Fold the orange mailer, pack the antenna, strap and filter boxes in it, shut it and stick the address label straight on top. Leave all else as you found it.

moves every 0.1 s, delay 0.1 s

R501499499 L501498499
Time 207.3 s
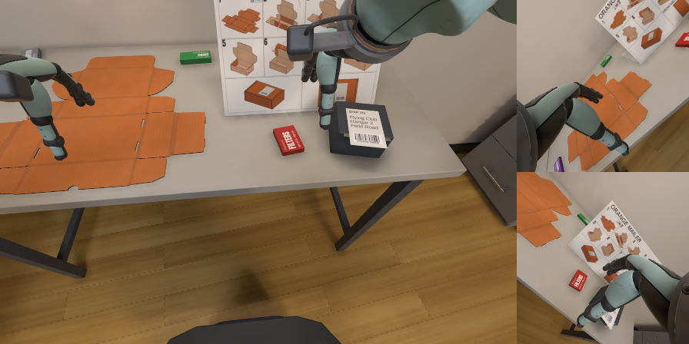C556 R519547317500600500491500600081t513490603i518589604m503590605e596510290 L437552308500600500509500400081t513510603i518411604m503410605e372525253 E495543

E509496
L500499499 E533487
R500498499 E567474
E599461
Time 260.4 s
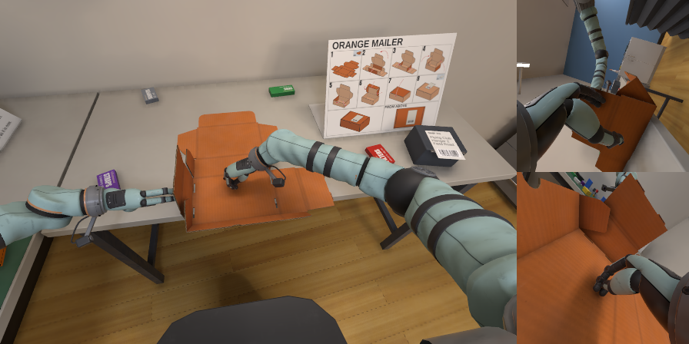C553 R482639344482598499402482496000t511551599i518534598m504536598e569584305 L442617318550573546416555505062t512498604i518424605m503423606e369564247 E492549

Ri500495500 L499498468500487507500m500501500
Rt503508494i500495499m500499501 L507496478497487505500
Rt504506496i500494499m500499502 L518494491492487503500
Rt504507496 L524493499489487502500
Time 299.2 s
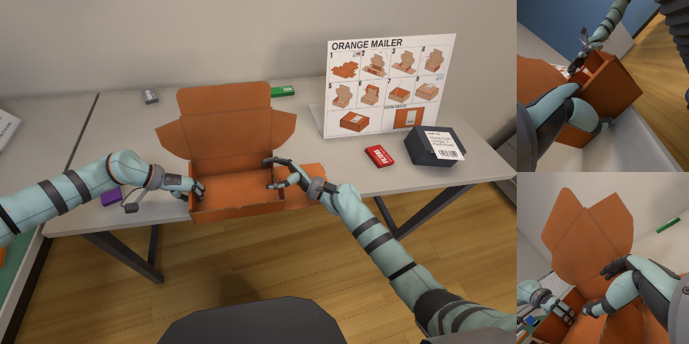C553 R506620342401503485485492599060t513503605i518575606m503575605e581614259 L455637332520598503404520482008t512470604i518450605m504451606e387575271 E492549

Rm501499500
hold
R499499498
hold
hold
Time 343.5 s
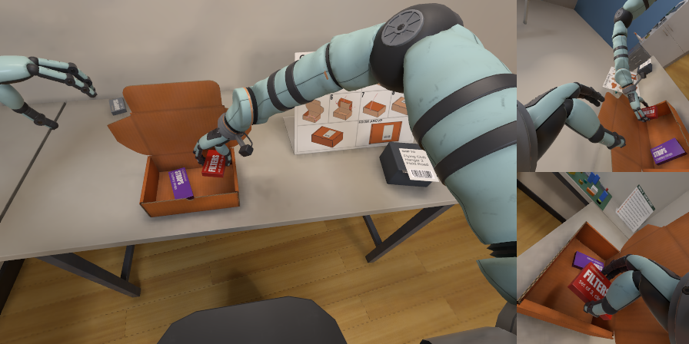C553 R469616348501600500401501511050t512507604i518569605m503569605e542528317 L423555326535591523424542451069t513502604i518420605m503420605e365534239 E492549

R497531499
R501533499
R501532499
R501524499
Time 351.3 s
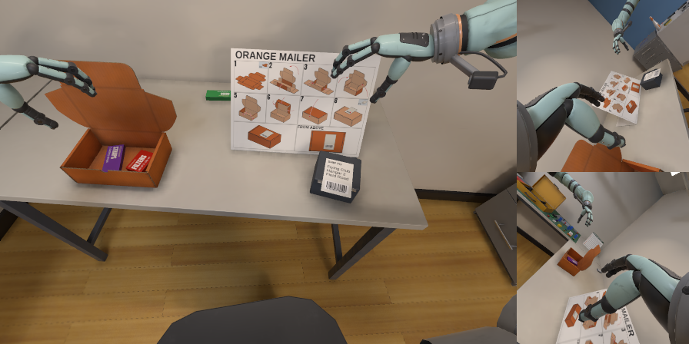C553 R543555344460591512413458526076t513495604i518583605m503583605e622514275 L423555327535591523424542451069t513502604i518420605m503420605e368534238 E492549

B486427526
B486427526
B486428526
R500499499 B487429525
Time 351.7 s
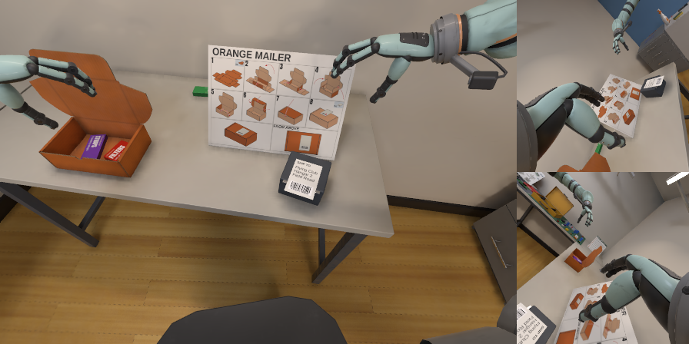C553 R543555344459591512413458526076t513495604i518583605m503583605e619514274 L423555327535591523424542451069t513502604i518420605m503420605e364534239 E492549

B487430525
B487432525
B487434524
B488436523
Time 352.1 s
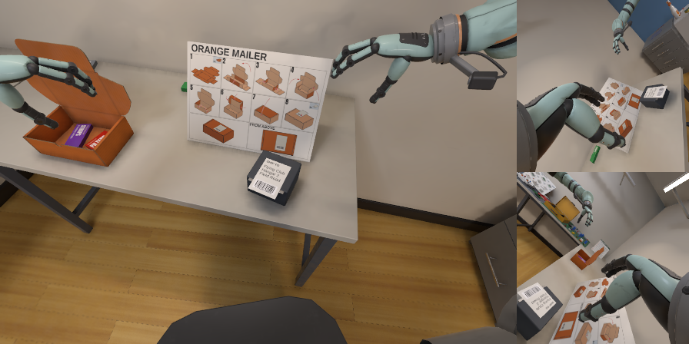C553 R542555344459591512413458526076t513495604i518583605m503583605e619514274 L423555327535591523424542451069t513502604i518420605m503420605e364534239 E492549

B488438522
B488442521
B489445519
B490448518
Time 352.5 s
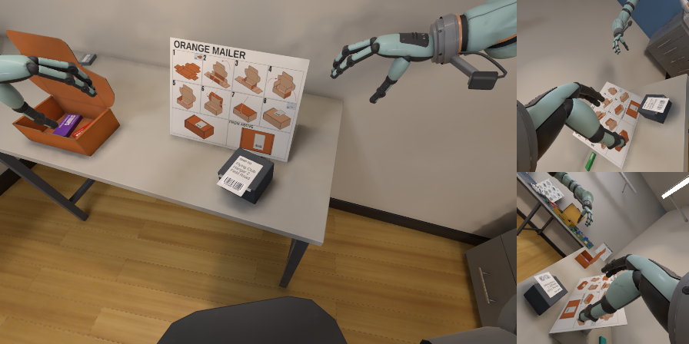C553 R542555344459591512413457526076t513495604i518583605m503583605e618514274 L423555327535591523424542451069t513502604i518420605m503420605e364534239 E492549

B491452517
B491457516
B492461514
B493465513
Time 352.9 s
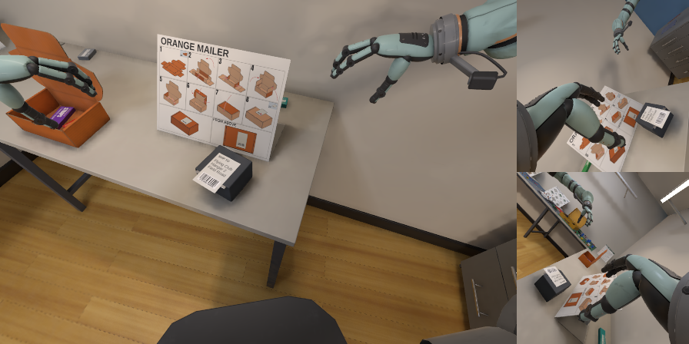C553 R542555344459591512413457526076t513495604i518583605m503583605e618514274 L423555327535591523424542451069t513502604i518420605m503420605e364534239 E492549

B494470511
B495476509
B496480507
B497485505
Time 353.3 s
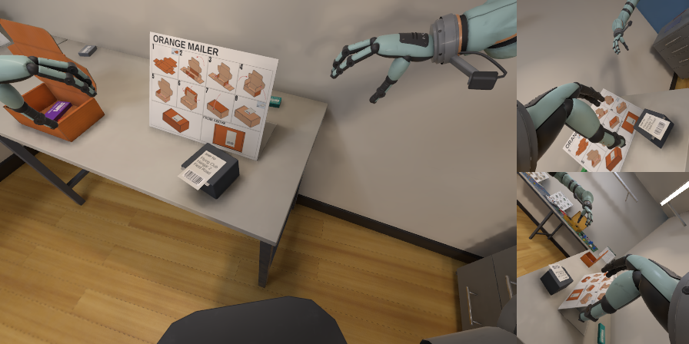C553 R542555344459590512413457526076t513495604i518583605m503583605e618514274 L423555327535591523424542451069t513502604i518420605m503420605e363534239 E492549

B498491503
B499496502
B500495505
B501489513
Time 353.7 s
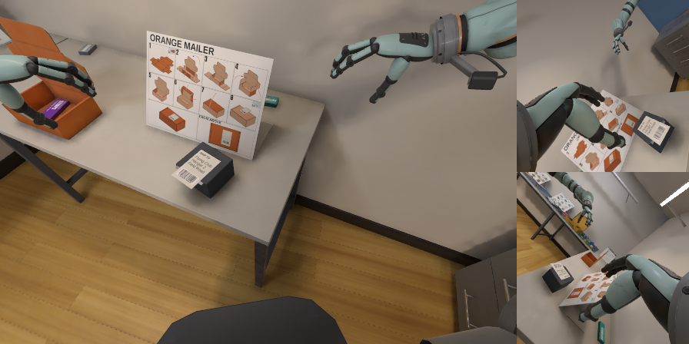C553 R542555344459590512413457526076t513495604i518583605m503583605e618514274 L423555327535591523424542451069t513502604i518420605m503420605e363534239 E492549

B502479525
B503470537
B504461547
B504453555
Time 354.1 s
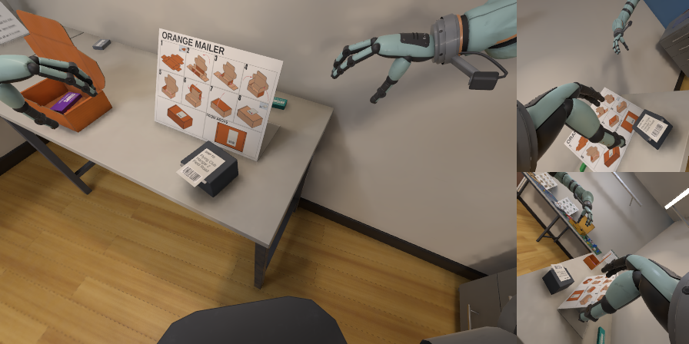C553 R543555344460591512413458526076t513495604i518583605m503583605e621514274 L424555327535591523424542451069t513502604i518420605m503420605e367534240 E492549

B505447563
B507443569
B508439574
B508436576
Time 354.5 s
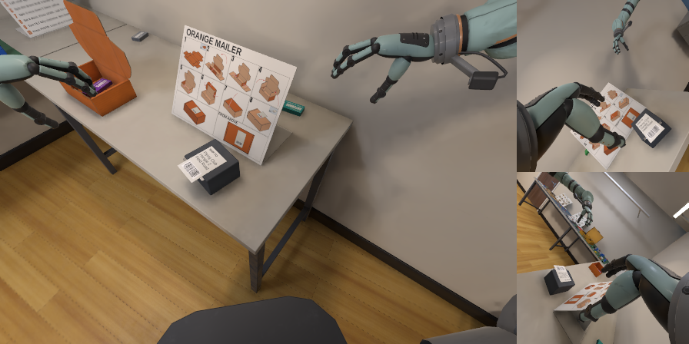C553 R543555344459591512413458526076t513495604i518583605m503583605e619514275 L423555327535591524424542451069t513502604i518420605m503420605e364535240 E492549

B508435577
B508436577
B508438574
B507442570
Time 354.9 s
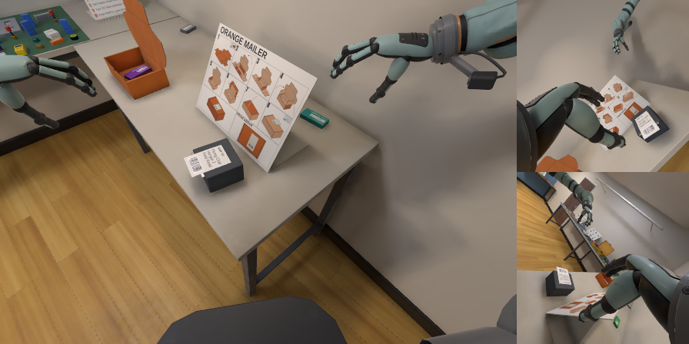C553 R542555344459591512413458526076t513495604i518583605m503583605e620514279 L423555327535591523424542451069t513502604i518420605m503420605e367535237 E492549

B506447564
B505454556
B504461547
B503469537
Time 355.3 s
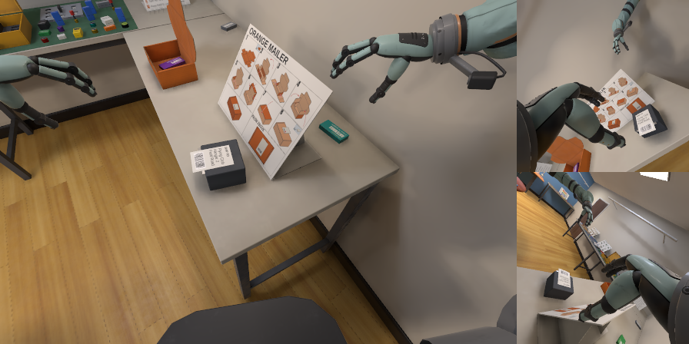C553 R542555344459590512413457526076t513495604i518583605m503583605e617514274 L423555327535591523424542451069t513502604i518420605m503420605e363534239 E492549

B502478527
B501487515
hold
hold
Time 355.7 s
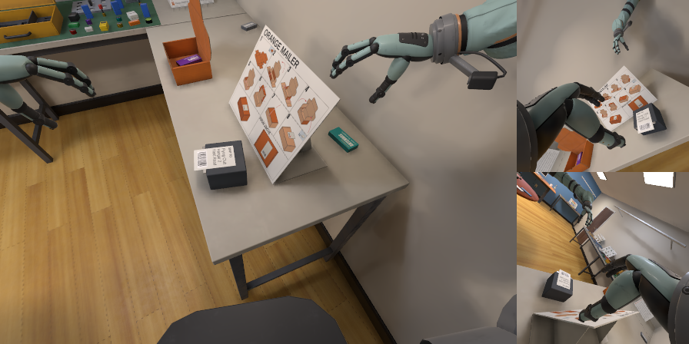C553 R542555344459590512413457526076t513495604i518583605m503583605e617514274 L422554327535591523424542451069t513502604i518420605m503420605e363534239 E492549

hold
hold
hold
hold
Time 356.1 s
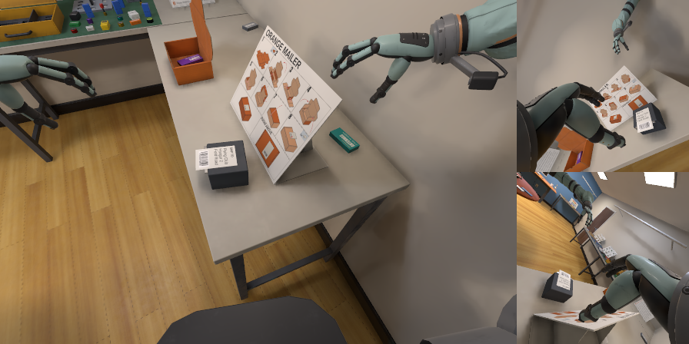C553 R543555344460591512413458526076t513495604i518583605m503583605e620514274 L423555327535591523424542451069t513502604i518420605m503420605e365534239 E492549

R514508502498507502500t500502500i500499500
R525517505496515503500t500507501i500496501m500498500
R529519506495518503500t500502500i500498500
R529519507495518503500t500505501i500497501
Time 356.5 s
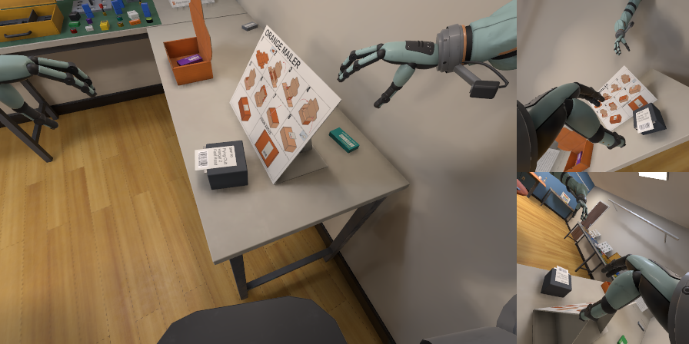C553 R548559345459590514418457537073t513497605i518582606m503583605e621516271 L423555327535591523424542451069t513502604i518420605m503420605e364534239 E492549

R526520507495517504500t500511501i499493501m500496500
R523520508495517504500t500501500i499500500m500499500
R520520509495518503500t500504500i500498500m500498500
R517520508494518503500t500493499i500504499m500501500
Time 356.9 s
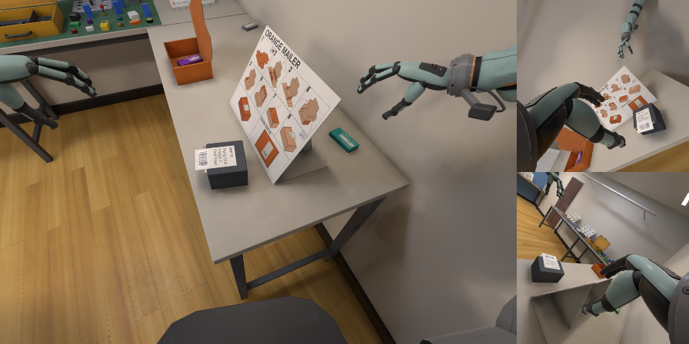C553 R559568349458589518433456560061t513505606i517577607m503580605e623518266 L423555327535591523424542451069t513502604i518420605m503420605e364534239 E492549

R514519508495518503500
R512519509495518503500
R511519509495517503500
R510519509495517503500
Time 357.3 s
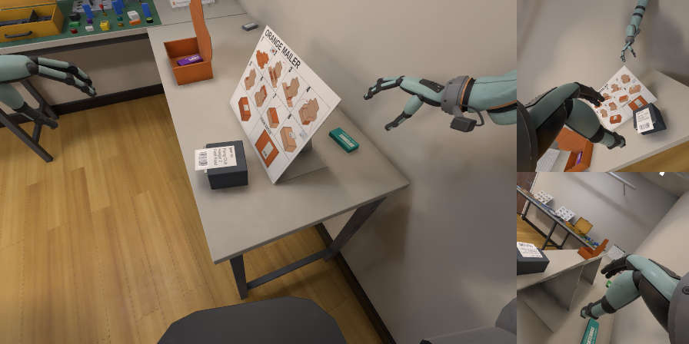C553 R566578354458588522457460581069t513499605i517580606m503580605e624520267 L423555327535591523424542451069t513502604i518420605m503420605e364534239 E492549

R509519509495518503500
R508519510495518504500
R508519510495518504500
R508519509495518503500
